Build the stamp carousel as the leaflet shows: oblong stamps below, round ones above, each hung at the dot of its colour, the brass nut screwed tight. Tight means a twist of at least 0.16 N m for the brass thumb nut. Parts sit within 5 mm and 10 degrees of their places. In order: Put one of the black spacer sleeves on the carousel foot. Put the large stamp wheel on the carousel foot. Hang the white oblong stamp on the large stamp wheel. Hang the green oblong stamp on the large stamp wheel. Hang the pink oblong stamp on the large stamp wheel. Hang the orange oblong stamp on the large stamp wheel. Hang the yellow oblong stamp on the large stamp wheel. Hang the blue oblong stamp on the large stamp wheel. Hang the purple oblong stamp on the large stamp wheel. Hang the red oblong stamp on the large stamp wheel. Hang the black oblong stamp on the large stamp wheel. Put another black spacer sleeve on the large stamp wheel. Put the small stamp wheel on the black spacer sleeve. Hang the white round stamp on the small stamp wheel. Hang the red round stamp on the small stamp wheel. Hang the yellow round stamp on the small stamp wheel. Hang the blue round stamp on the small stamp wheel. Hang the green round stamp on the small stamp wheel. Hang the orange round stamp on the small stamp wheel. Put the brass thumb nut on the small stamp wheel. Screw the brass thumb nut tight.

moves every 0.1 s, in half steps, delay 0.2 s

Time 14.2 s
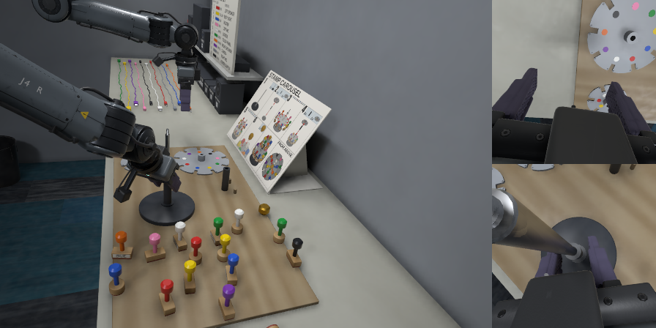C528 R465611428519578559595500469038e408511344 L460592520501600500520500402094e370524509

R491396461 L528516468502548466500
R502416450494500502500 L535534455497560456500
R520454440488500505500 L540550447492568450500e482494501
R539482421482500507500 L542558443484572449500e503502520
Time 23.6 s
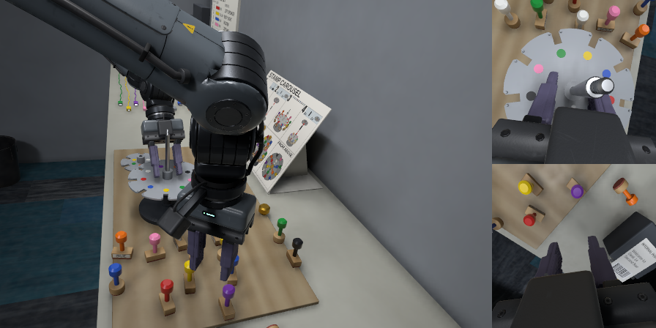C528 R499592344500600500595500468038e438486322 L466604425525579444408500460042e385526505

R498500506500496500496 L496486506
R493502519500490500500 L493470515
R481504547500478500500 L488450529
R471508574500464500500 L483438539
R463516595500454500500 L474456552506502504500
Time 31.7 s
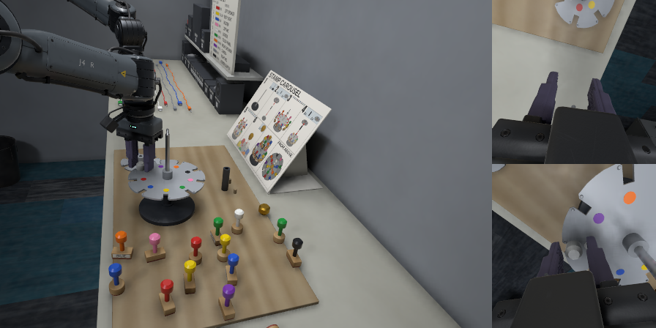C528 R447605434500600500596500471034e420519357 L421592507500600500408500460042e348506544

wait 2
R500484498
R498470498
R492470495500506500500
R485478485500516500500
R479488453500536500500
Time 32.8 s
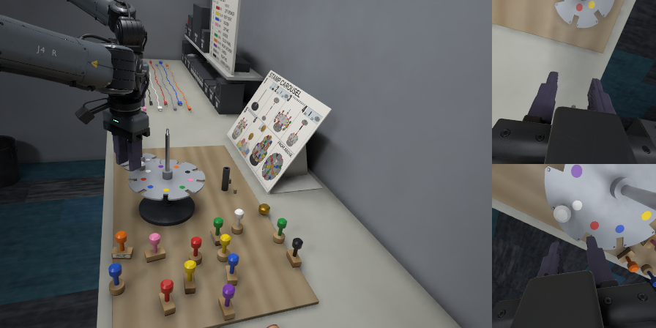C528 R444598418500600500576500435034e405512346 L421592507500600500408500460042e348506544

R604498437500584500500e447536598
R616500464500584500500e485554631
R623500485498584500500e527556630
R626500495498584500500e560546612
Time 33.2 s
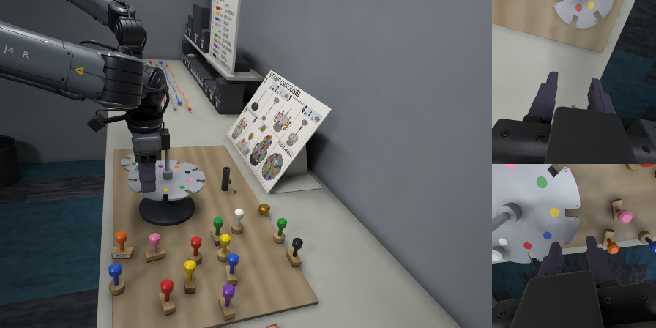C528 R468599403500600500513500401034e393518365 L421592507500600500408500460042e348506544

R624498499500580500500e580532579
R610502500500570500500e581520544
R590510500500556498500
R554530500500534498500
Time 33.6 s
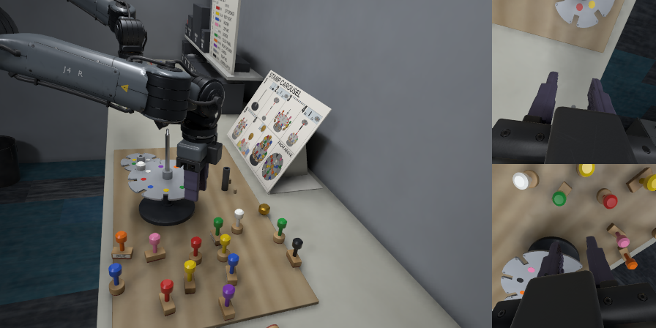C528 R493599402500600501456500410034e408526384 L421592507500600500408500460042e348506544

R526546502498516500500
R510538501
R504520502500500498500
hold
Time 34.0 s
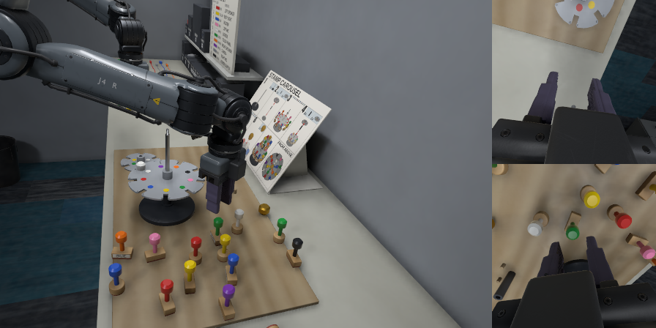C528 R499607402500600500446500416034e417526381 L421592507500600500408500460042e348506544

hold
hold
hold
hold
R500516502
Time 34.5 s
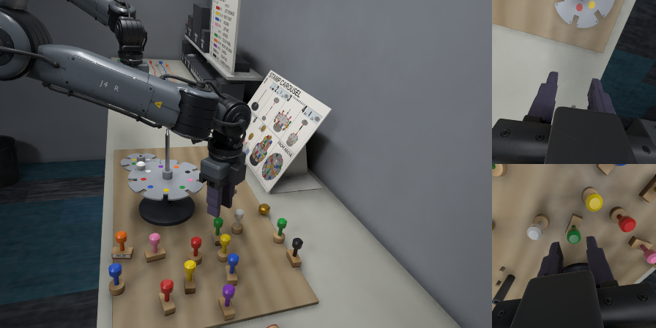C528 R499608402500600500446500416034e417526381 L421592507500600500408500460042e348506544

R500532502
R502542500
R502544500500500500466
R500530500
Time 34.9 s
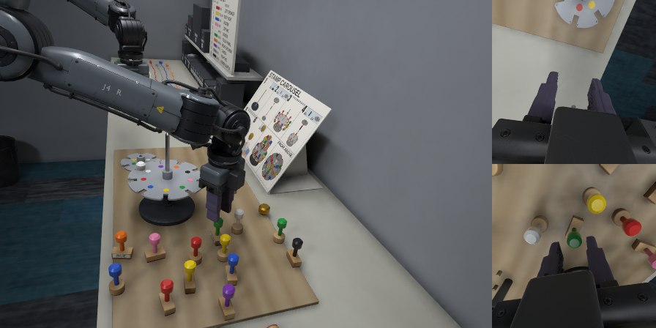C528 R499614402500600500446500416034e420526379 L421592507500600500408500460042e348506544

R498512500
R500502500
hold
hold
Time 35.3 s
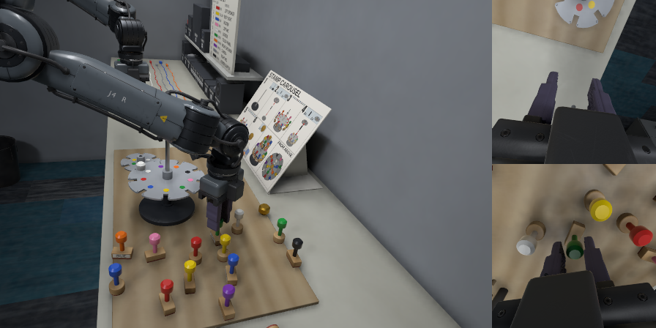C528 R499618402500600500446500416021e421526378 L421592507500600500408500460042e348506544

hold
hold
R500486500
R500468500
R498440500500496500500
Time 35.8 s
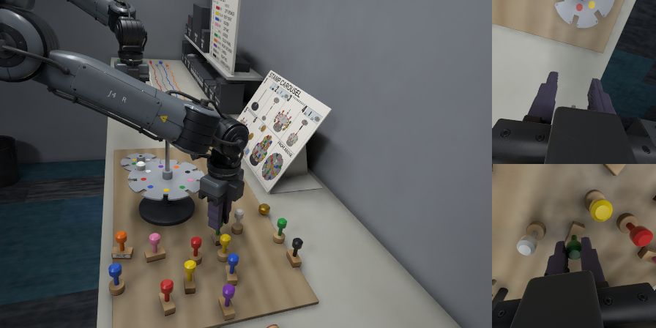C528 R499615402500600500446500416021e421526378 L421592507500600500408500460042e348506544

R496418502500488500500
R492430503500466502500
R488458505500444502500
R486482505500426500500
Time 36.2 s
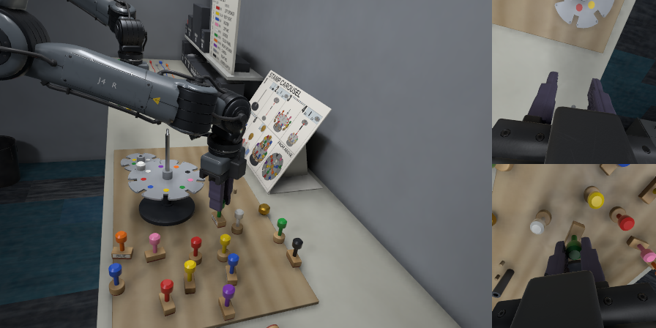C528 R498601403500600501463501407021e415526383 L421592507500600500408500460042e348506544

R484496507500416500500
R483500509500412500500e520498469
R483500509500410500500e523496462
R482500507500410500500e523492462
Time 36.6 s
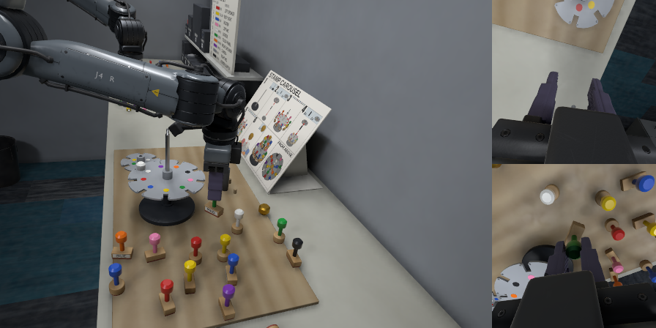C528 R494599404501600500518500402021e416526378 L421592507500600500408500460042e348506544

R481500509500410502500
R483500509500410502500
R485500509500412500500
R484502507500420500500
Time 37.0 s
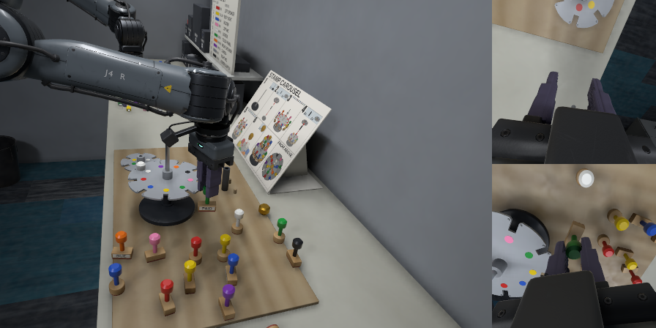C528 R490599406500600500582500443021e422524369 L421592507500600500408500460042e348506544

R484502505500432500500
R490502505500456500500
R496504502500478500500
R498504502502492500500
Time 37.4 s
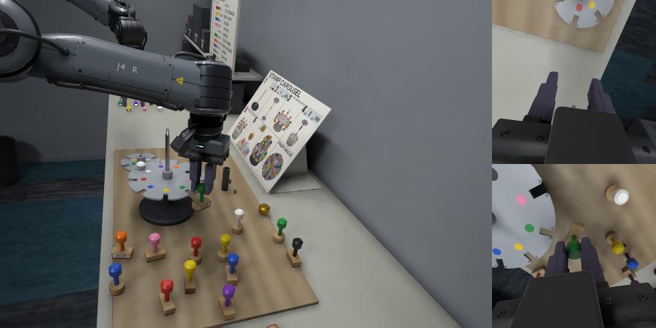C528 R488600407500600500598500482021e427521361 L421592507500600500408500460042e348506544

hold
R500500500500500500500
hold
hold
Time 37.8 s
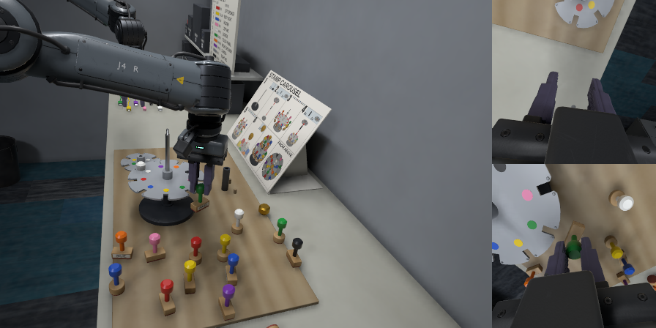C528 R487600408500600500599500486021e428520360 L421592507500600500408500460042e348506544

R496500502
R490502507
R483506513
R475510522
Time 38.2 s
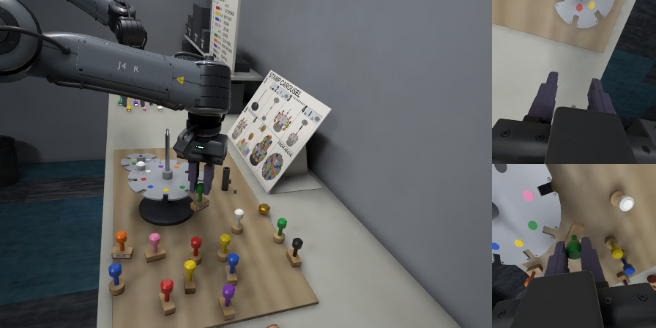C528 R486601409500600500599500486021e427520360 L421592507500600500408500460042e348506544

R472512524
R474512524
R481512515
R489512509500500500513
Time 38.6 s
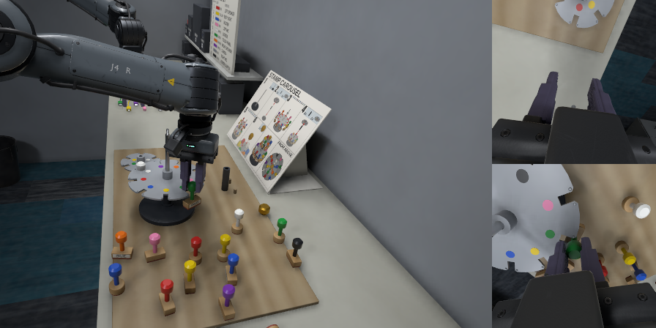C528 R480603414500600500599500486021e424521360 L421592507500600500408500460042e348506544

R494508502
R500504502
R500502500
R500502500
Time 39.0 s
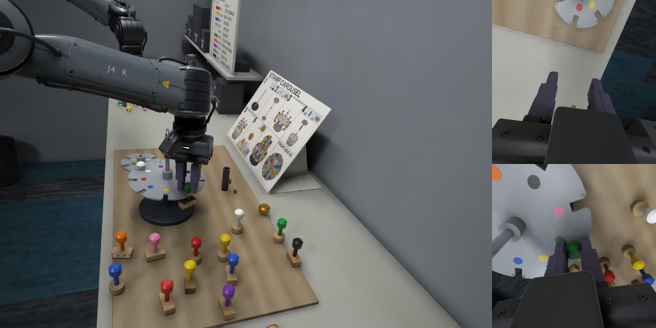C528 R479605414500600500599500486026e424520359 L421592507500600500408500460042e348506544

hold
hold
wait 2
R500484500
R500470500
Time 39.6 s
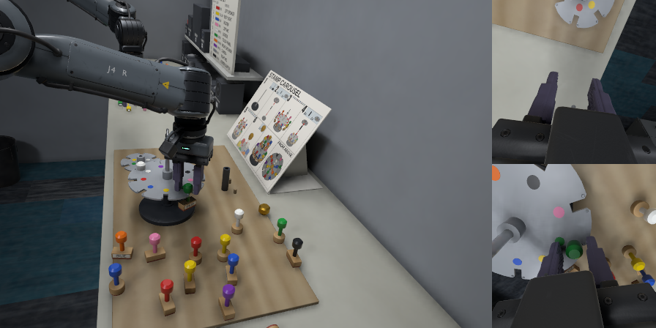C528 R479605414500600500599500486034e424520359 L421592507500600500408500460042e348506544

R498470496500506500500
R495476486500516500500
R490488471500538502500
R483498453500562502500
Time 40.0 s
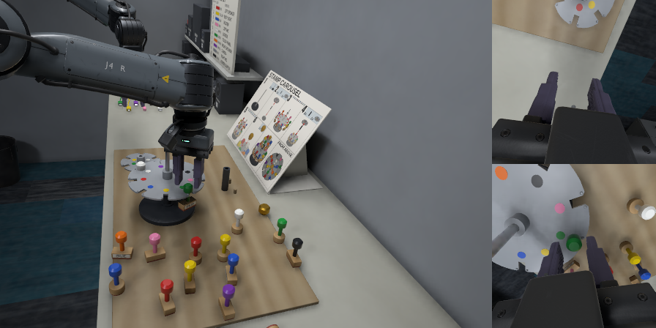C528 R479599413501600501598499480034e421521361 L421592507500600500408500460042e348506544

R476500442500578500500
R475500434498586500500
R475500434498590500500
R475500436500590500500
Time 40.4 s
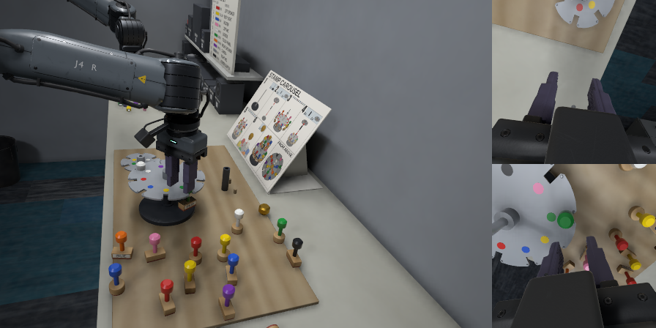C528 R474598401500600500572500431034e406521363 L421592507500600500408500460042e348506544

R475502436500584500500
R478504443500574500500
R485520461498554500500
R492538476498532500500
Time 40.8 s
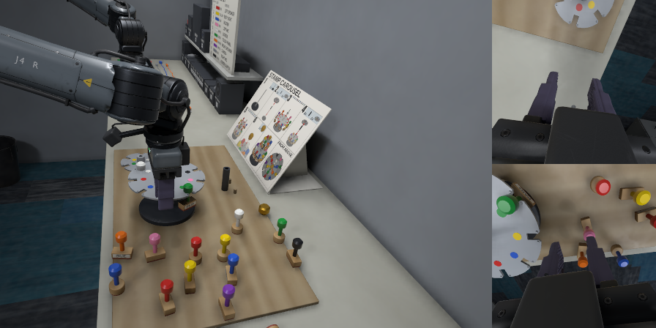C528 R469599387500600501516501401034e392519369 L421592507500600500408500460042e348506544

R497540486498514500500
R500532496
R500518502
R500506500
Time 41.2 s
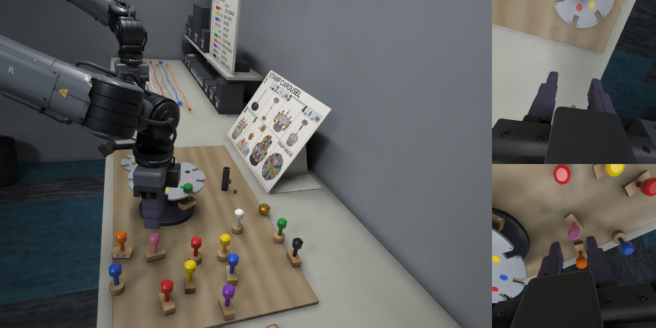C528 R468606384499600500501500400034e392518364 L421592507500600500408500460042e348506544

hold
hold
R500516502
R500532502502500500500
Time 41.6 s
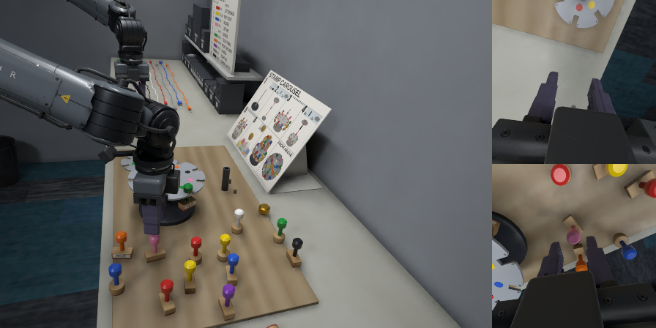C528 R468608384500600500501500400034e392517364 L421592507500600500408500460042e348506544

R500542502
R500542502500500498467
R500528500
R500512498
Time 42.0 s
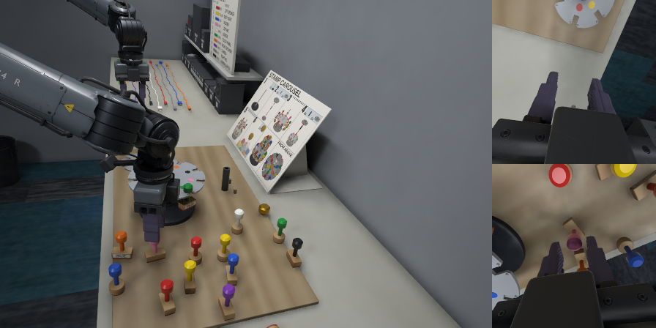C528 R468615384500600500501500400034e395517361 L421592507500600500408500460042e348506544

hold
hold
hold
hold
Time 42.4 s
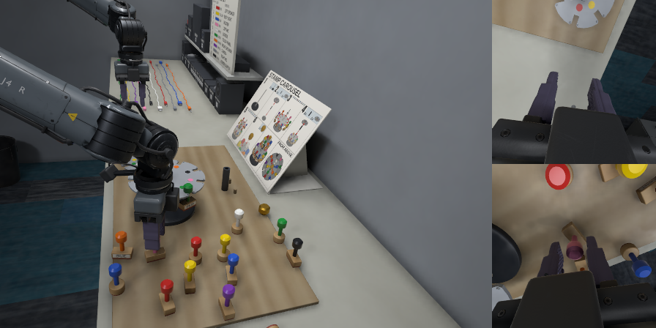C528 R468618384500600500501500400025e396517360 L421592507500600500408500460042e348506544

hold
hold
R500488500
R500470500
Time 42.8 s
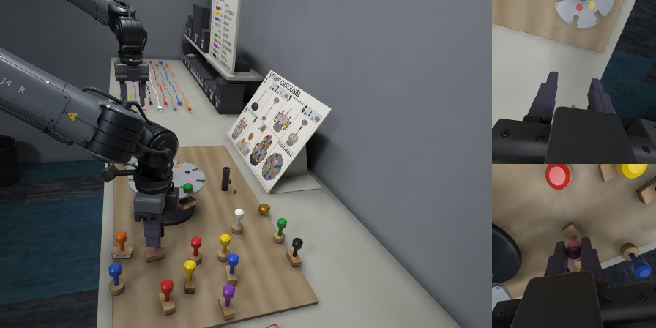C528 R468617384500600500501500400021e396517360 L421592507500600500408500460042e348506544

R500434502
R500404502
R500402500500500502500
R502418502500504502500
